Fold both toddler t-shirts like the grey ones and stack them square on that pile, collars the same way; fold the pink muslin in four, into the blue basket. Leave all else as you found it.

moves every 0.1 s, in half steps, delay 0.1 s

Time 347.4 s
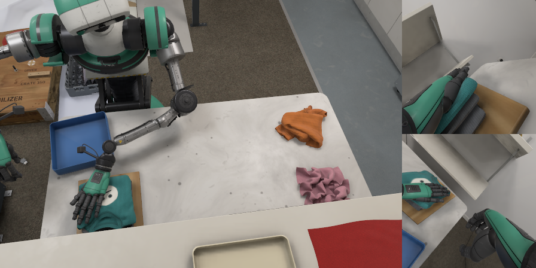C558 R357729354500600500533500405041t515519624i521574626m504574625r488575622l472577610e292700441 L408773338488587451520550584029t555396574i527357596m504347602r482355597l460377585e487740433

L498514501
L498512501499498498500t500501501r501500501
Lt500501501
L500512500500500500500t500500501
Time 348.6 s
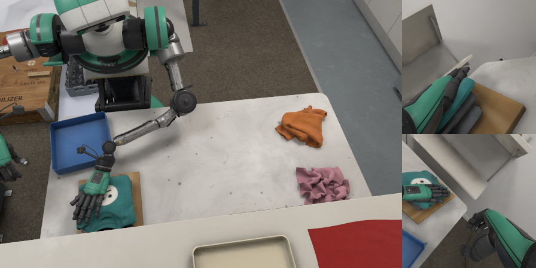C558 R357729354500600500533500405041t515519624i521574626m504574625r488575622l472577610e292701441 L408773338488587451520550584029t556396574i527357596m505347602r483355597l460377585e487741433

L507448506501500497500t501501500e523470492
L512446507507502497500t501500500l501500500
L520448510512504497500
L530452517514504496500
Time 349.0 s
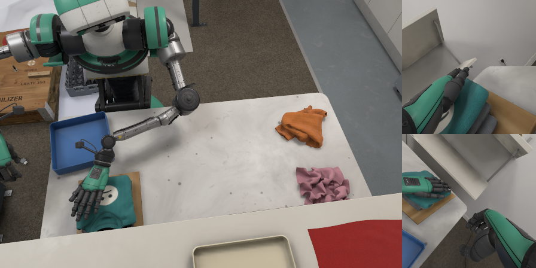C558 R357729354500600500533500405041t515519624i521574626m504574625r488575622l472577610e292701441 L410763339489588453521548585030t555396574i527357596m505347602r482355597l460377585e490735432

L541454521515504495500
L548456522515504495500
L552458522515504495500
L553462519515504495500e549460514
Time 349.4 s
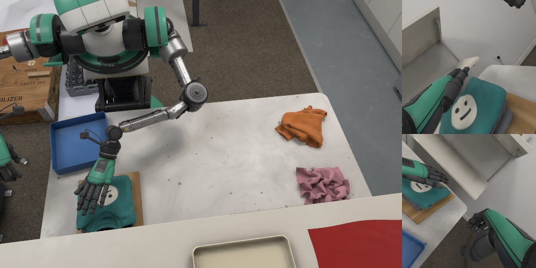C558 R357729354500600500533500405041t515519624i521574626m504574625r488575622l472577610e292701441 L419753344491592463525538589029t556396574i527357596m505347602r482355597l460377585e498728432

L553464515517504494500
L552466511519504493500
L552468506519506493500
L554470506519506493500
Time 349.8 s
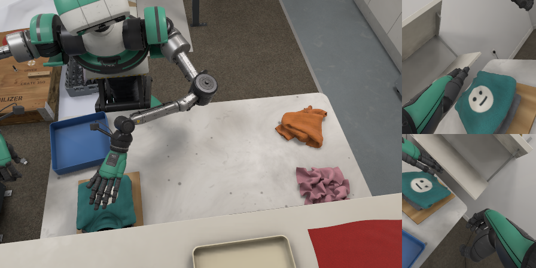C558 R357729354500600500533500405041t515519624i521574626m504574625r488575622l472577610e292701441 L431745347493597475529526592029t556396574i527357596m505347602r482355597l460377585e506719434

L554470506519504493500
L555472505519504493500
L553476504519504493500
L548480504517504494500
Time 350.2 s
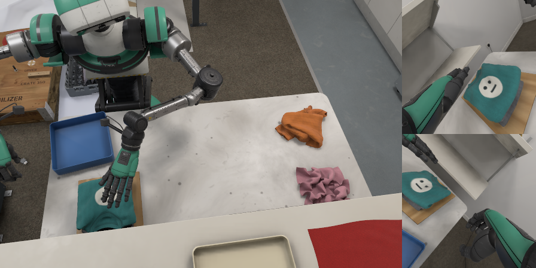C558 R357729354500600500533500405041t515519624i521574626m504574625r488575622l472577610e292701441 L443739349497599489533511594029t556396574i527357596m505347602r482355597l460377585e510714436

L537484504513502494500
L526490503509502496500
L512496503
hold
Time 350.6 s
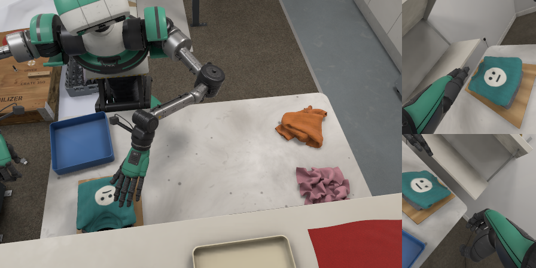C558 R357729354500600500533500405041t515519624i521574626m504574625r488575622l472577610e292701441 L452735350500600499536501593029t556396574i527357596m505347602r482355597l460377585e511711437

hold
hold
Lt505504502i499502504m499501501
Lt521524515i498507509m499509509r501503504l500501501
Lt519554533i496522520m499524517r502511510l502503504
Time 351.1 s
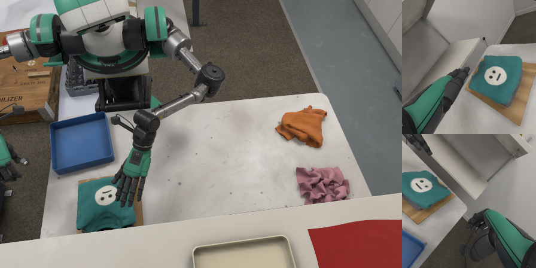C558 R357729354500600500533500405041t515519624i521574626m504574625r488575622l472577610e292701441 L453735350500600500536500593031t558398576i526357598m504347602r482355597l460377585e512710437

Lt494581546i495532523m500533520r504527520l506509511
Lt448592536i497525516m500537514r505533520l510515515
Lt446567519i498518509m500525507l509512511
Lt461537503r502514506l505507506
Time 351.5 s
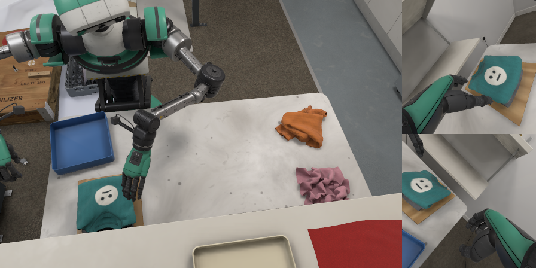C558 R357729354500600500533500405041t515519624i521574626m504574625r488575622l472577610e292701441 L453735350500600500536500593085t546487625i522388621m504386624r487385618l468389597e511710437

Lt486516497l502503502
Lt491506498l501504503
Rt500501500i500498500m500499500r500499500 Ll501503502
R503504505r500496500l500496500
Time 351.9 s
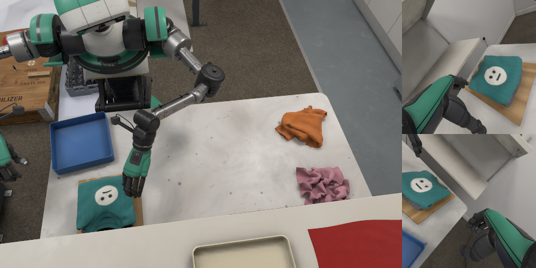C558 R357729354500600500533500405041t515519624i521574626m504574625r488575622l472577610e292701441 L453735350500600500536500593096t518512623i521394624m504393625r488393622l471395601e511710437

R511504510t500509499i500495499m500498499
R523508516t500503500i500497500m500497500l500499500
R533512522500502500500t500505500i500496500m500498500l501499500
R541518525t500498501i500500501m500501501
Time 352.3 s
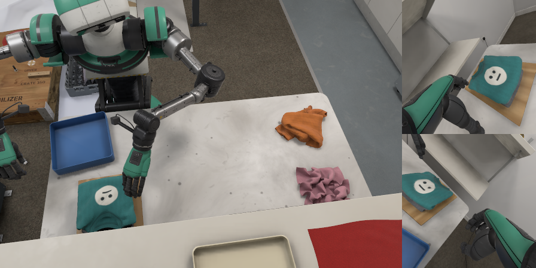C558 R361730356500600500532500405032t515524624i521570625m504572625r488571622l472574610e292701440 L453735350500600500536500593096t515512623i521394624m504393625r488393622l472396602e511710437

R546522527t500501500i500499500m500499500
R547524529500502500500t500499500i500501500
R547526529
R547528529500502500500
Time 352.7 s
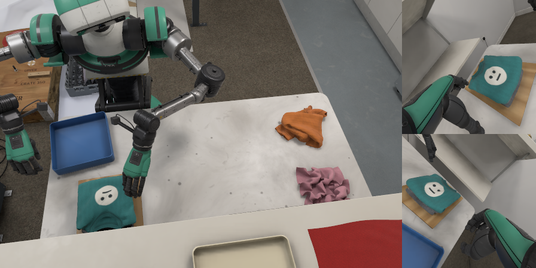C558 R371734362500600500531500405031t515524624i521569626m504571625r488571622l473573610e293701438 L453735350500600500536500593096t515512623i521394624m504393625r488393622l472396602e511711437

R544530528
R541532525499502498500e526502466
R540534523e528502465
R540534523500502500500e529504462
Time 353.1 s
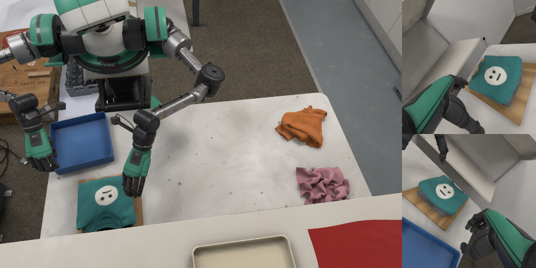C558 R381741368500600500529500404032t515524624i521570626m504571625r488571622l473573610e296703434 L453735350500600500536500593096t515512623i521394624m504393625r488393622l472396602e511710437

R538536524e532506460
R535540523 Le504496505
R534544521
R531544519
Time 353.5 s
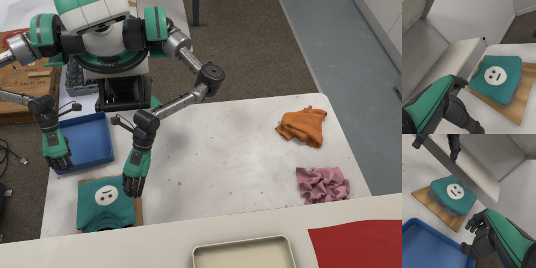C558 R390749372500600500529500404032t515524624i521570626m504571625r488571622l473573610e300704429 L453735350500600500536500593096t515512623i521394624m504393625r488393622l472396602e512710437

R526544517
R519534511
R511524508
R505512506
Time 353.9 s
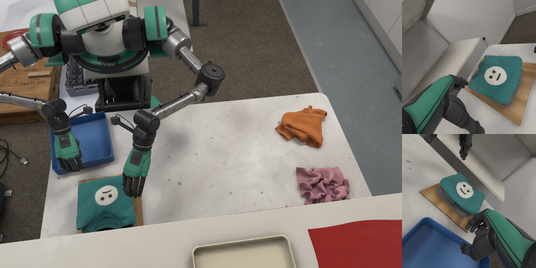C558 R395757375499600500529500404032t515524624i521570626m504571625r488571622l473573610e303707426 L453735350500600500536500593096t515512623i521394624m504393625r488393622l472396602e512710437

hold
hold
R496502502
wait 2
R496506502
R498512501
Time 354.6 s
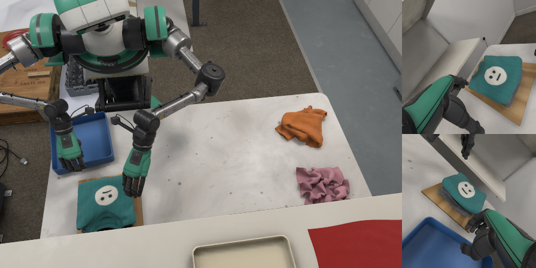C558 R396758376500600500529500404032t515524624i521570626m504571625r488571622l473573610e304708425 L453735350500600500536500593096t515512623i521394624m504393625r488393622l472396602e512709437

R497518499
R497524499
R496528502
R496526502
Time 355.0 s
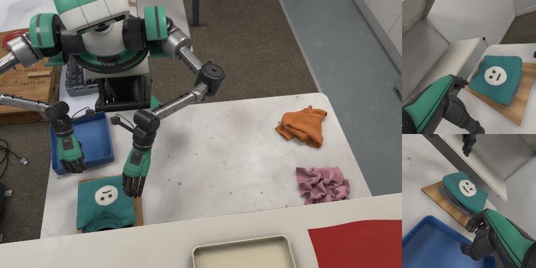C558 R396761375500600500529500404032t515524624i521570626m504571625r488571622l473573610e304709425 L453735350500600500536500593096t515512623i521394624m504393625r488393622l472396602e512709437

R496520502
R498514501499500498500
hold
hold
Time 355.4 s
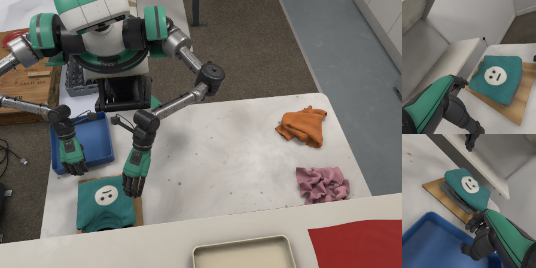C558 R396765376500600500529500404032t515524624i521570626m504571625r488571622l473573610e304711426 L453735350500600500536500593096t515512623i521394624m504393625r488393622l472396602e512709437

hold
Rt500504500i500494500m500495500r500495500l500496500
hold
Ri500494499r500495500
Rt500503500i500494499m500495500r500495500l500495500
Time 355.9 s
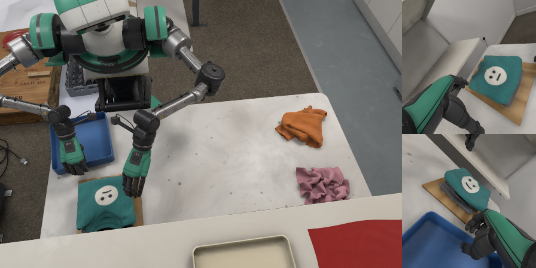C558 R396765375500600500529500404026t515526624i521566626m504567625r488567622l473570610e304711426 L453735350500600500536500593096t515512623i521394624m504393625r488393622l472396602e512709437

Rt500503500i500495500m500495500r500495500l500495500
Rt500503500m500495500r500495500l500494500
Rt500504500i500496500m500495500r500495500l500494499
Ri500495500m500495500r500495500l500494500
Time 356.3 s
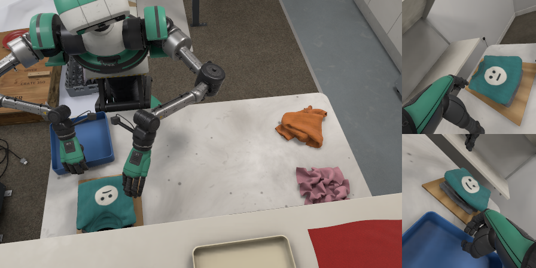C558 R396765375500600500529500404017t515529624i521560625m504561625r488561622l473565610e304711426 L453735350500600500536500593096t515512623i521394624m504393625r488393622l472396602e512709437

Rt500504500i500495500m500495500r500495500l500494500
Rt500504500i500495500m500495500r500495500l500495500
Rt500504500i500494500m500495500r500495500l500494500
Rt500504500m500495500r500495500
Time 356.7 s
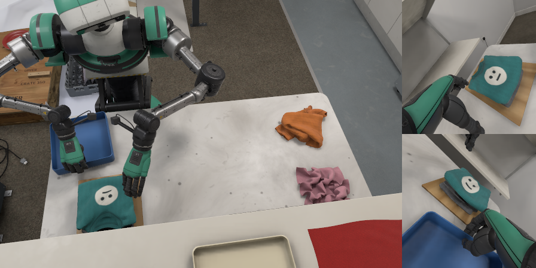C558 R396765375500600500529500404007t515534624i521555626m504556625r488556622l472557609e304711426 L453735350500600500536500593096t515512623i521394624m504393625r488393622l472396602e512709437

Rt499504500
Rt500504499i500495498m500499499r500496500l500497500
Rt501516494i499489496m500497498r500497499l500496500
Rt503527488i498484493m500494496r501495498
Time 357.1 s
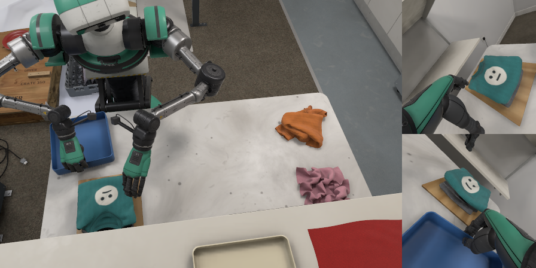C558 R396765375500600500529500404000t515536625i521551626m504552626r487551622l472553610e304711426 L453735350500600500536500593096t515512623i521394624m504393625r488393622l472396602e512709437

Rt504531485i498483492m501493496r501495497
Rt504531485i497482491m501492496l501497499
Rt504531485i496482491
Ri498480491m500492497
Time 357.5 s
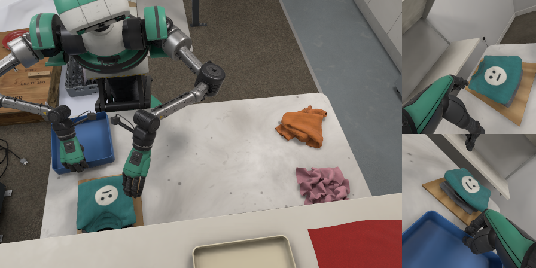C558 R396766375500600500529500404000t516538624i521550626m505550624r488550621l472550610e304711426 L453735350500600500536500593096t515512623i521394624m504393625r488393622l472396602e512709437

Rr501497499
hold
R499502503500502500500
R502502504500504500500
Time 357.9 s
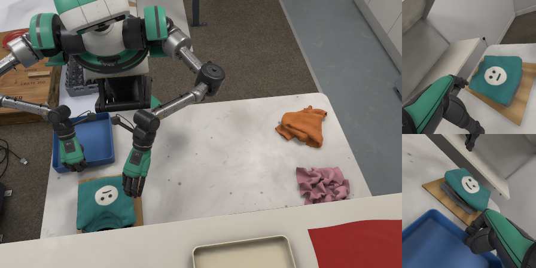C558 R396765375500600500529500404000t516538624i521550625m504550625r488549621l472548609e304711426 L453735350500600500536500593096t515512623i521394624m504393625r488393622l472396602e512709437

R504502505500506500500
R507502506500506500500
R510502506500508500500
R510502506500508500500
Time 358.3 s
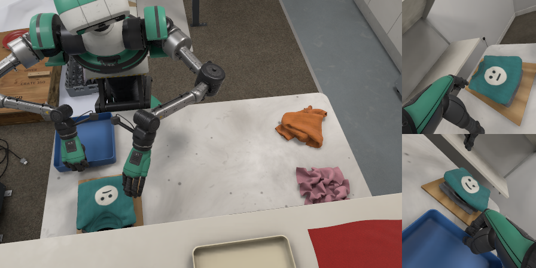C558 R397765376500600500526500403000t516538624i520550625m504550625r488549621l472548609e305711424 L453735350500600500536500593096t515512623i521394624m504393625r488393622l472396602e512709437

R508502507500508500500
R507502506500508500500
R507502506500508500500
R509502505500508500500
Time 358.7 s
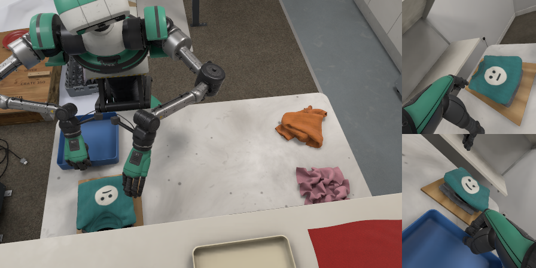C558 R399765377500600500520500402000t515538624i520550625m504550625r488549621l472548609e308712422 L453735350500600500536500593096t515512623i521394624m504393625r488393622l472396602e512709437

R507502506500508500500
R504502505500506500500
R503502505500504500500
R502502504
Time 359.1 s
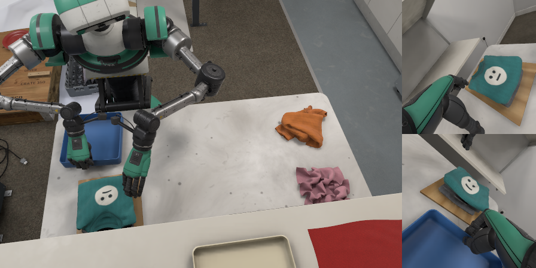C558 R401765378500600500515500401000t516538624i520550625m504550625r488549621l472548609e311713420 L453735350500600500536500593096t515512623i521394624m504393625r488393622l472396602e512709437

hold
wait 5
R497504499
hold
hold
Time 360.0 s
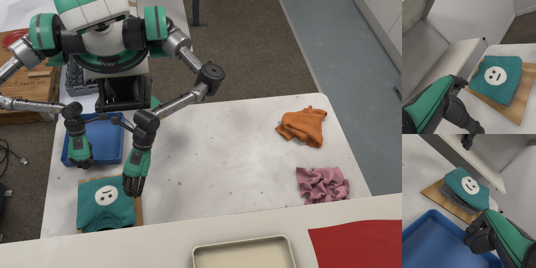C558 R402766378500600500514500401000t516538624i520550625m504549625r488549621l473548609e311713420 L453735350500600500536500593096t515512623i521394624m504393625r488393622l472396602e512709437

hold
Rt502517494i499491496m500497498r500499499
Rt500501500i500501500m500499500r500500501
Rt500499500m500501500r500501500l500501500
Rt500499500i500501500m500502500r500502500l500502500
Rt500498499i500502500m500502499r500503500l500503500
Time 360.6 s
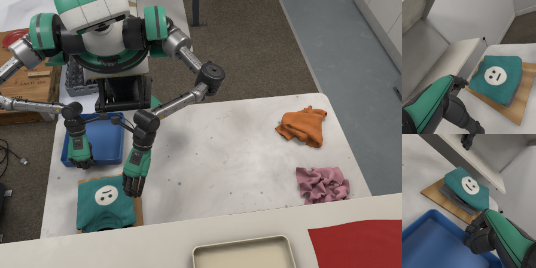C558 R402766378500600500514500401000t515536624i520551626m504550625r488550622l473548609e311713420 L453735350500600500536500593096t515512623i521394624m504393625r488393622l472396602e512710437

Rt500498499i500503500m500503500r500503500l500504500
Rt500492499i500514501m500511500r500507499l498512501
Rt500487500i500517501m500511500r500511500l499518501
Rt500489501i500514500m500512500r500516500l499516500
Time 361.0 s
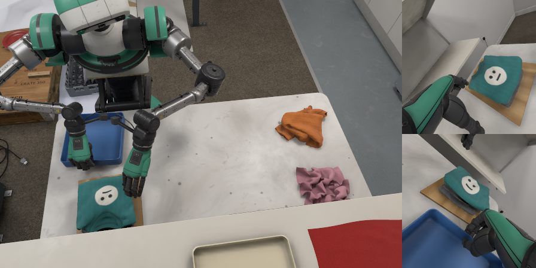C558 R402766378500600500514500401008t515533623i520556626m504555625r488553621l472554609e311713419 L453735350500600500536500593096t515512623i521394624m504393625r488393622l472396602e512710437

Rt500495501m500510501l501510499
Rt500500501i501502499r499508500l501505499
Rt500502500l501503500
Rm500501500
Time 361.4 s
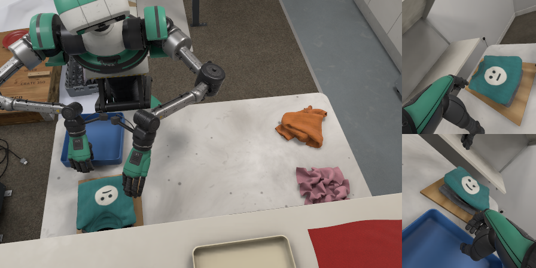C558 R402766378500600500514500401031t515523625i521569626m504569625r488569621l472570609e311713419 L453735350500600500536500593096t515512623i521394624m504393625r488393622l472396602e512709437

hold
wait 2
R497490504t500495500i500505500m500505500r500505500l500505500e514490487
R497478504
R496464502
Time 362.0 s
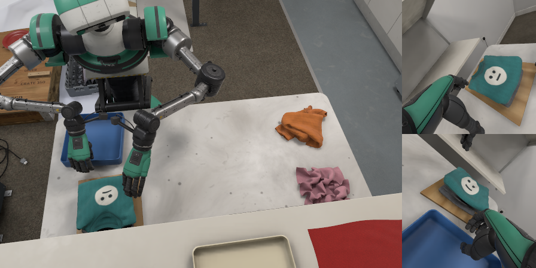C558 R402764378500600500514500401034t515522624i521572625m504572625r487572621l472574609e311712419 L453735350500600500536500593096t515512623i521394624m504393625r488393622l472396602e512710437

R496452502500498500500
R496442502500494500500
R494436501500492500500
R488434497502490499500e501470497
